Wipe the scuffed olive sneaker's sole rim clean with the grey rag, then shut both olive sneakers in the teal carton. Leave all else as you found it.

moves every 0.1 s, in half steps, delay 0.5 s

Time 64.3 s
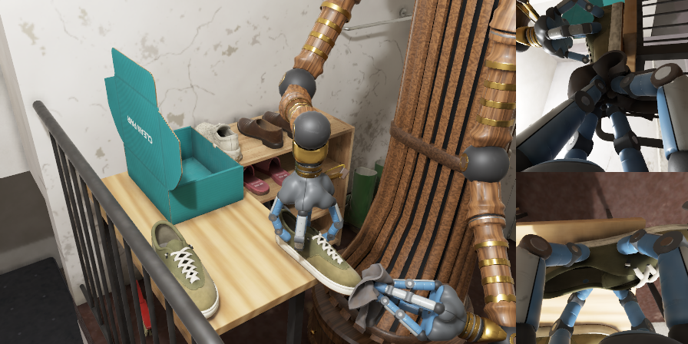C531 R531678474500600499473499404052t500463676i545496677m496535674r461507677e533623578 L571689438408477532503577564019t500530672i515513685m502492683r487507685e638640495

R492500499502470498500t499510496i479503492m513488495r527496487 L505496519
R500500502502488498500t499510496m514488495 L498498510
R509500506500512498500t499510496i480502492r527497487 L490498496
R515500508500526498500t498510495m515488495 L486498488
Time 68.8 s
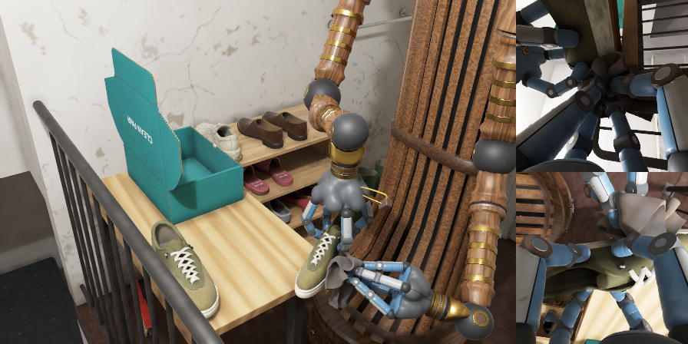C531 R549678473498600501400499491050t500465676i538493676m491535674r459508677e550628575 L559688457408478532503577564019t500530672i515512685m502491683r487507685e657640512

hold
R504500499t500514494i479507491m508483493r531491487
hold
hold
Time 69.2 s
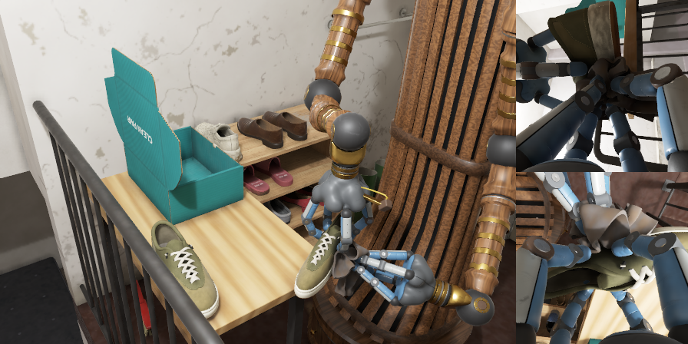C531 R549678473498600501400498493049t500466676i538493676m492535674r460509678e550628575 L563688464408478532503577564019t500530672i515512685m502491683r487507684e663639515

hold
hold
hold
hold
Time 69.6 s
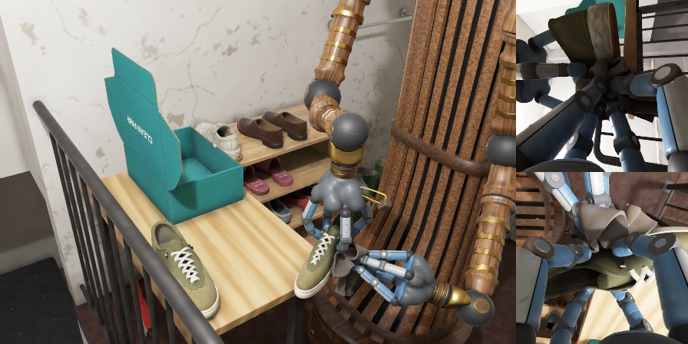C531 R549678473499600501400499493049t500466677i538494676m492535674r460509678e550628575 L563689464408478532503577564019t500530672i515513685m502491683r487507684e663639515

hold
hold
hold
hold
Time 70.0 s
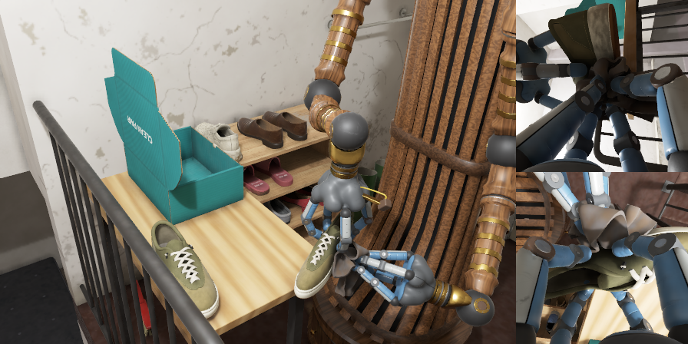C531 R549678473499600501400499493049t500467677i538494676m492535675r460509678e550628575 L563689464408478532503577564019t500530672i515513685m502491683r488507684e663639515

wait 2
R504500499498508498500 L508496526
R506500499498516498500 L524496542
R507500497498526498500 L530496539
R507498493496532497500t500515493i477508491m506482493 L528496525
R505498493496536497500 L524498512
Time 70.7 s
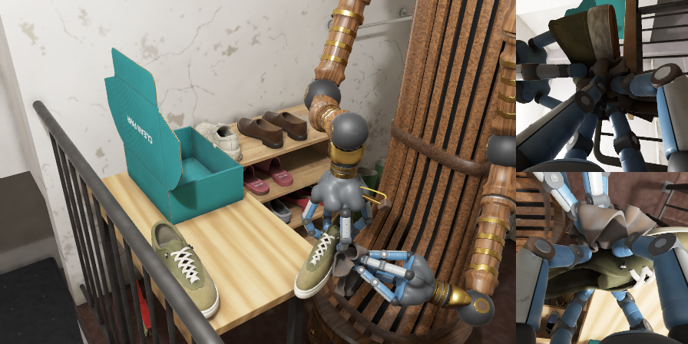C531 R549678473499600501400499493049t500467677i538494676m492535675r460510678e550628575 L563689464408478532504577564019t500530672i515513685m502491683r488507684e663639515

R501500492498538498500 L521500507
R499500494498540498500 L518500501
R497498493498540498500 L514498498
R497498493500538498500 L511498496
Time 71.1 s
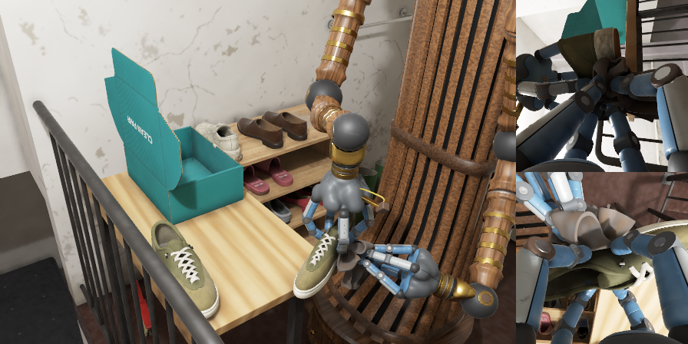C531 R550678472499600501400499510048t500467677i539490676m496534675r462513677e551629574 L569688470408478532503577564019t500530672i515513685m502491683r488507684e670638519

R495498493500538500500i475513490m501482493r529486488 L509498491
R493500493498540500500 L508498489
R493500493498540498500 L504496486
R491498494500540498500 L503496484
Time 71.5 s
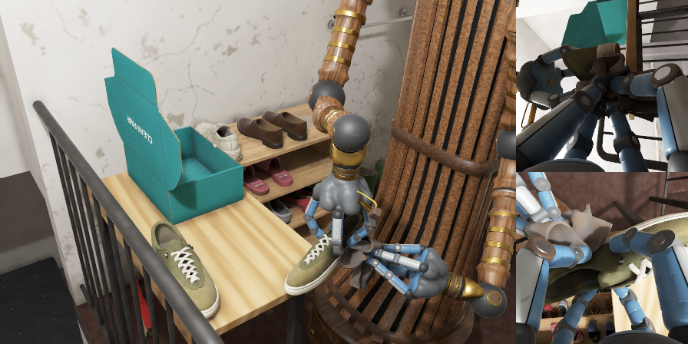C531 R550678471500600500407500536047t500467677i539487677m499534675r464514677e553629573 L573688469408477532503577564019t500530672i515513685m502491683r488507684e671637520

R491498492500538498500 L501498484
R489498492498538500500 L499498482
R489498492498538500500e495494491 L495498479500498502500
R489498492498538498500 L494498477
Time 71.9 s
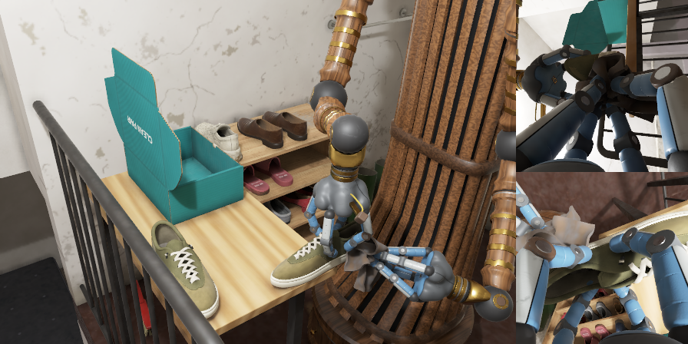C531 R548678469499600500420499560047t500467677i540488677m499534675r464514678e554628571 L575688466408477532503577564019t500530672i515513685m502491683r488507684e670638518

R489498492498538498500 L494498477500496500500
R489498492498536500500 L491498478500494500500
R489498492500536500500 L493498481500494500500
R489498492500536498500 L496496487
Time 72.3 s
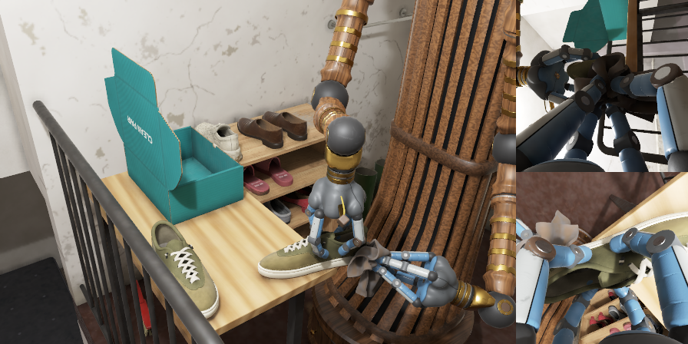C531 R546678467499600500439499579047t500467677i540488677m498533675r464514678e554627569 L575688461408477532503577564019t500530672i515513685m502491683r488507684e666639516

R491498491498534498500t500516493i475511490m503482492r529488486 L499498492498496502500
R495498495498522500500 Li442487459
L500498502500500500500
hold
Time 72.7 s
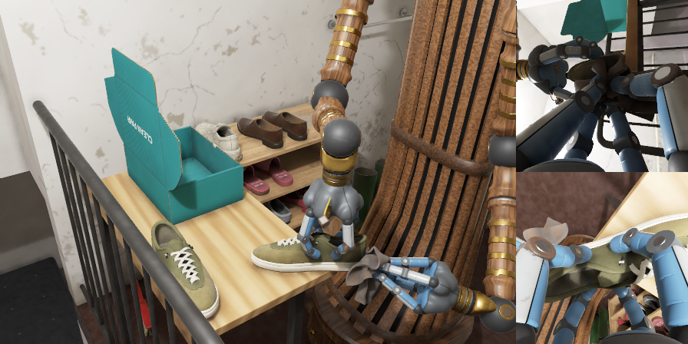C531 R543678465499600501462499593047t500467677i540488677m498533675r464513678e554626567 L573688456407477528501577564019t500530672i515513685m502491683r487507684e663639514

L502498502
hold
hold
Ri475509490r530489486
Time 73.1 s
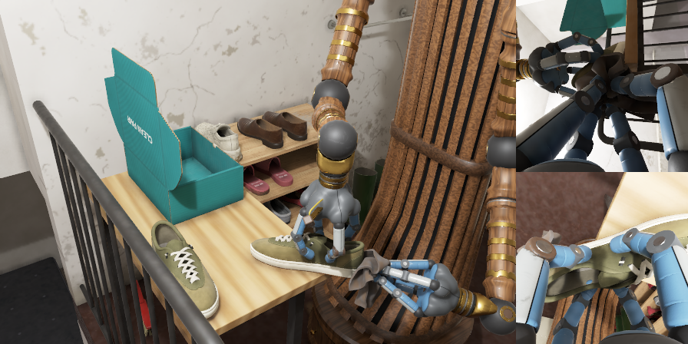C531 R542678463499600500478499598047t500467677i539488677m498533675r464513678e554625565 L573688455407477528500577564019t500530672i515513685m502491683r487507685e663639514

hold
hold
R503498505500502498500 L505500519
R503498505500504498500 L507502530
R502498502498502500500 L495502505
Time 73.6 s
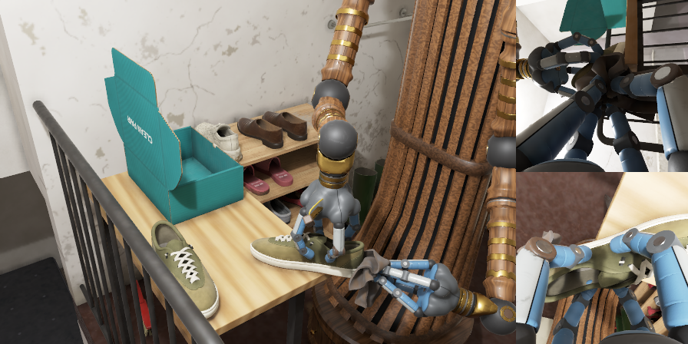C531 R542678463499600500478500597047t500467677i539488677m498533675r464513678e554625565 L573688455407477528500577564019t500530672i515513685m502491683r487507685e662639514

R500498500498496500500 L481500477
R502498502500482500500 L481498481
R507498509500472498500i475508490m505482492r529490486 L490498500
R514498514498466498500 L501496516500502502500
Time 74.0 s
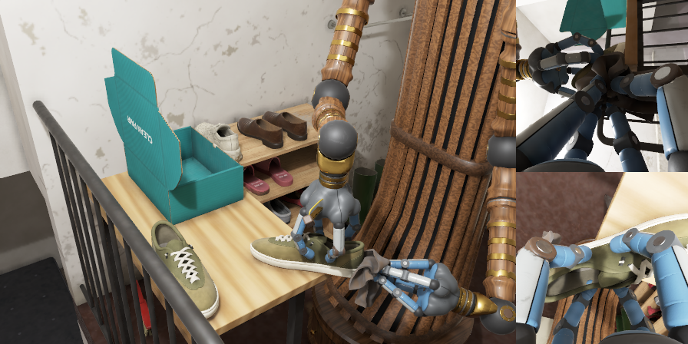C531 R542678463500600501478499598047t500467677i539488677m498533675r464513678e554625565 L574688456407477528500577564019t500530672i515513685m502491683r487507685e664639514

R517498519498464498500i476505490m507482492r530493485 L506496525500504502500e516498503
R519500519500462498500 L505496529500504500500e521496505
R519500517502460498500i477503490m508481491r531494485 L505496531500502500500
R520500515502460498500 L501496529500500502500
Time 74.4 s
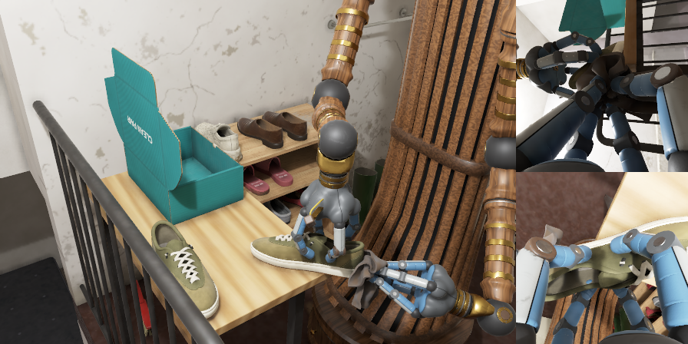C531 R542678463499600501471499596047t500467677i539490677m496533676r464512679e554625565 L571689454407477528501577564019t500530672i515513685m502491683r487507685e661640513

R522500516500460498500 L498496528
R520500515500460498500 L496496528498500502500
R522500516502460498500e491500507 L494496525
R520498515502462498500i478506491r528492486 L490496523500498502500
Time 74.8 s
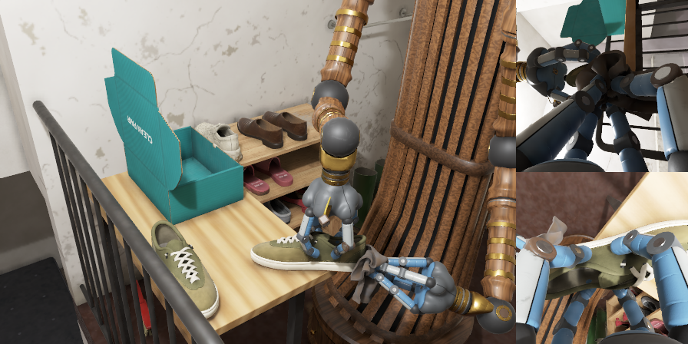C531 R544678466499600499448500586047t500467677i538491677m496534676r463512679e554627568 L574689460408478532503577564019t500530672i515513685m502492683r488507684e666639515

R518498515503462496500i478507491m502480490 L487496518
R518500515503462496500 L483496518
R518500515503460496500r526490487 L480496513
R518500517503460496500 L474494508
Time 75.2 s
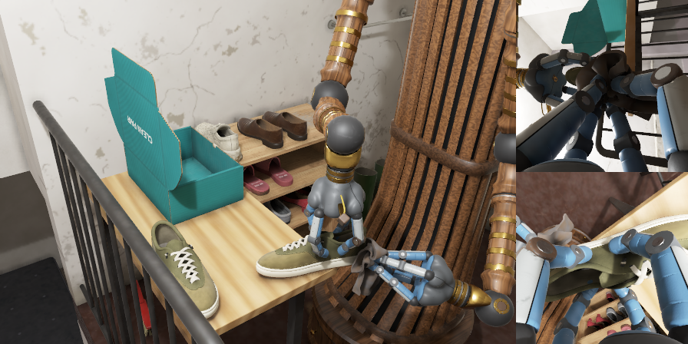C531 R546678468499600499427500569046t500468677i538487676m500534676r466515678e554628571 L575689466408478533504577564019t500530672i515513685m503492683r488507684e670638517

R514500516503462496500i477514491m498480491r526483487 L471494505
R510498514503464496500r525480488 L469494501
R506498511501464496500t500515493i476515490m497479491r526481488 L468496497
R505498509501468496500 L464494484
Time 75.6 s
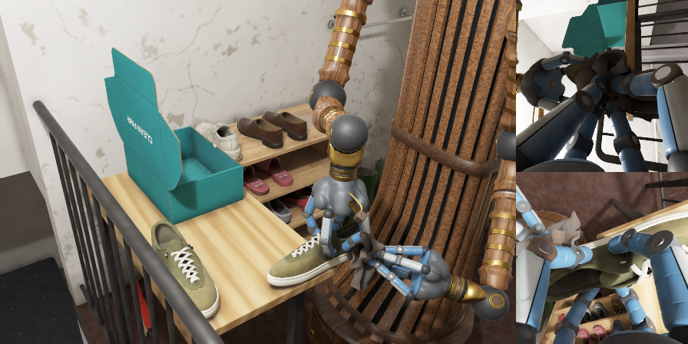C531 R548677469498600499412499547047t500469677i537487676m501535676r467516678e553628573 L574689471409478534505577564019t500531673i515514685m503492683r488508684e671637519

R505498507501476496500 L463494476
R505498505498486498500 L473494481
Ri476512490m500477491r529483487
hold
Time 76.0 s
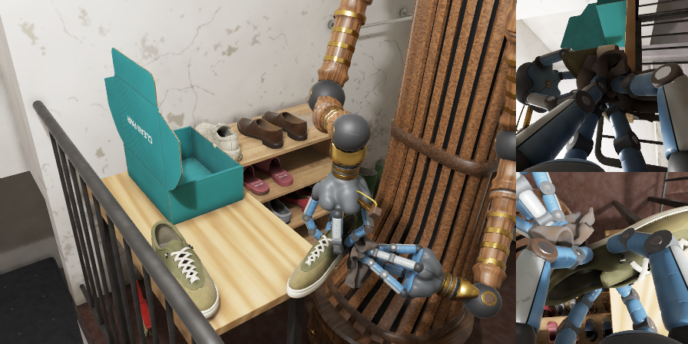C531 R549678472498600500402498521046t500469677i537486676m501535676r467518677e552629574 L569689471408477533504577564019t500531672i515514685m503492683r488507684e669638518

R508498503501500496500
R508498503
hold
hold
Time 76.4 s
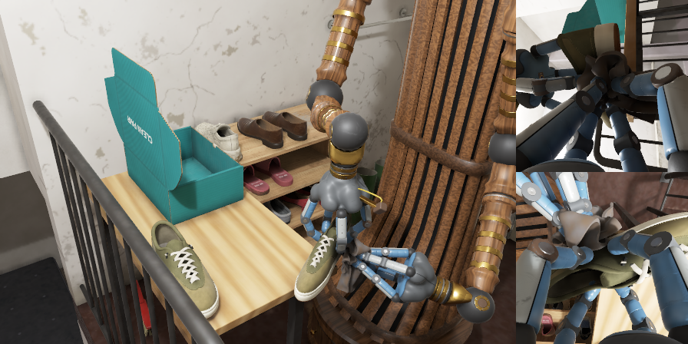C531 R548678473498600500400498506046t500470677i536488676m499536676r466517678e552629575 L564689467408477533504577564019t500531672i515514685m503492683r488507684e665639516

hold
hold
L492496501
L486494486
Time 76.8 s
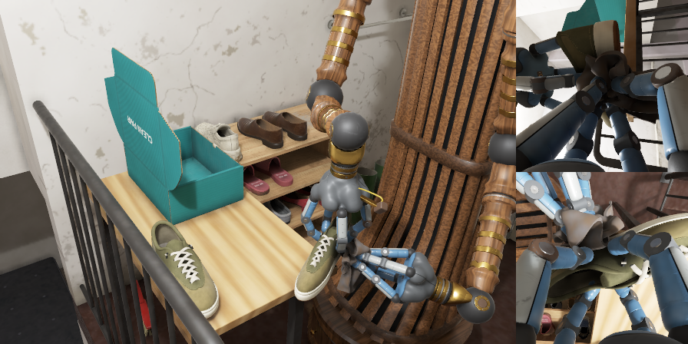C531 R548678473498600501400498506046t500470677i536488677m499536676r466517678e551629575 L564689467408478533504577564019t500531672i514514685m503492683r487507684e665639516

L483492469
L497492465
Rt500516492i476511489r531484485 L516492466
L529492468
L533494471
L521496483
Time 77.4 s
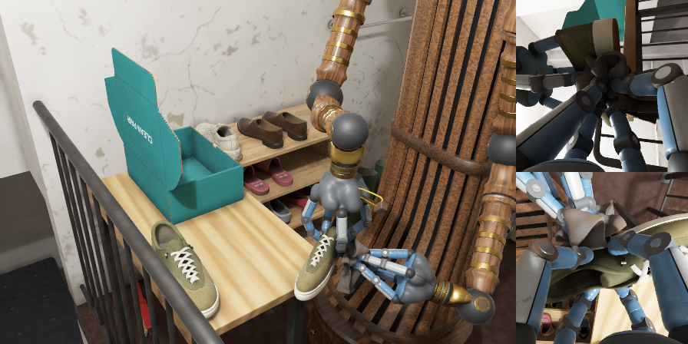C531 R549678473498600501400498506046t500470677i536489677m499536676r466517678e551629575 L563689464408477533504577564019t500531672i514514685m503492683r487507684e662639514

hold
hold
hold
hold
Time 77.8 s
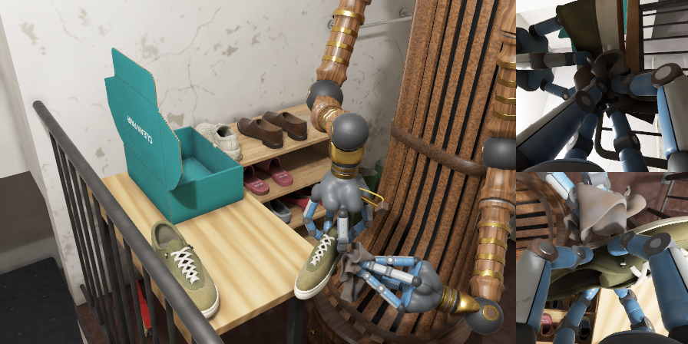C531 R549678473499600500400499506046t500469677i535489677m498534676r465515679e552629575 L566688457408477532503577564019t500531672i515514685m503492683r488507684e659640512

hold
hold
hold
hold
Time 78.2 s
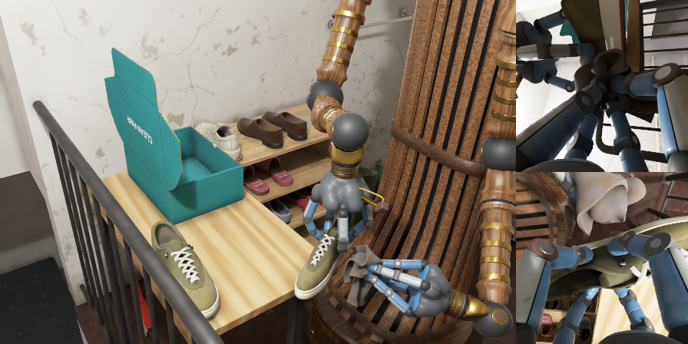C531 R549678473499600500400499506046t500469677i535489677m498534676r465514679e552629575 L569687455408477532503577564019t500531672i514514685m503492683r487507684e658640511

hold
hold
hold
hold
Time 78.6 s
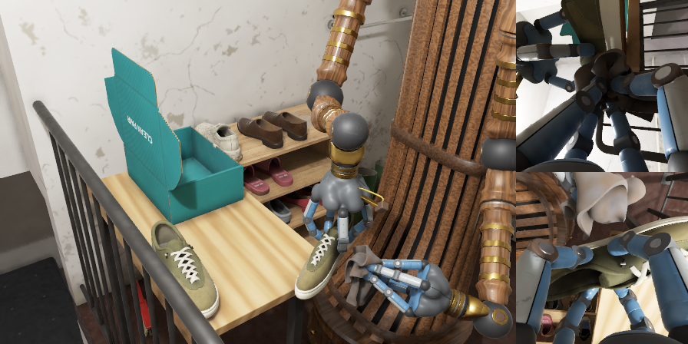C531 R549678473499600500400499506046t500469677i535489677m498534676r465514679e552629575 L569687455408477532503577564019t500531672i514514685m503492683r487507684e658640511

hold
L514496529497492495500
L525492557496486489500e589482577
L537490575498482488500e598472599
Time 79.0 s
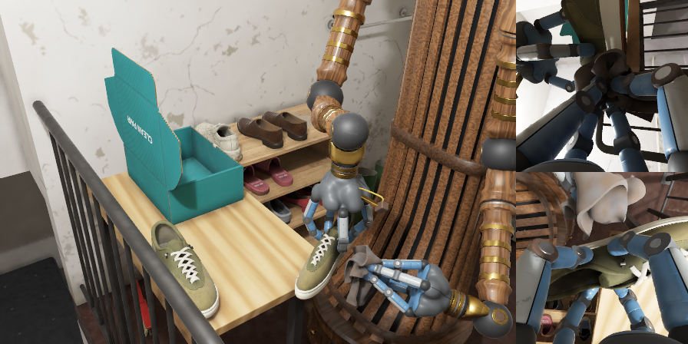C531 R549678473499600500400499506046t500469677i535489677m498534676r465514679e552629575 L569687455408477532503577564019t500531672i514514685m503492683r487507684e658640511

L536488581498480488500
L535488585498478486500
L535488587496478485500
L529490572498482488500e566446583
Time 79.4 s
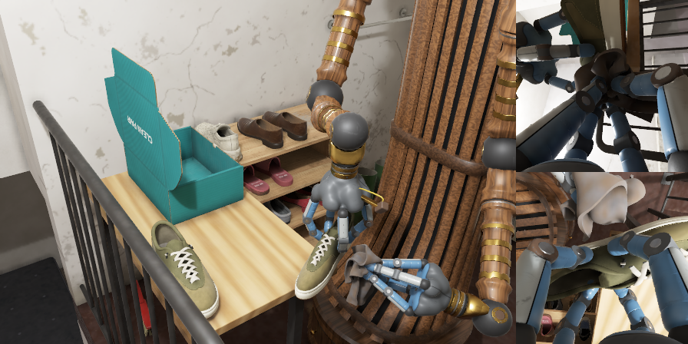C531 R549678473499600500400499506045t500469678i535489677m497534676r465514679e552629575 L570687458406480529504578563019t500531672i514514685m503492683r487507684e668638519

L516494539499490494500t500489495e539468537
hold
hold
hold
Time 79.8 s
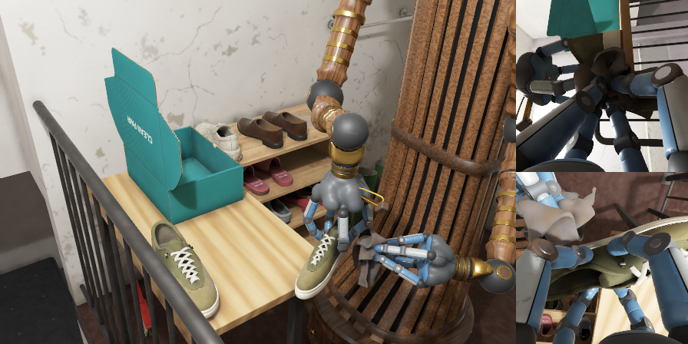C531 R549678473499600500400499506045t500469678i535489677m497534676r465514679e551629575 L577685474402492516503578562019t500531673i514514684m502492683r487507685e686628542

hold
hold
hold
hold
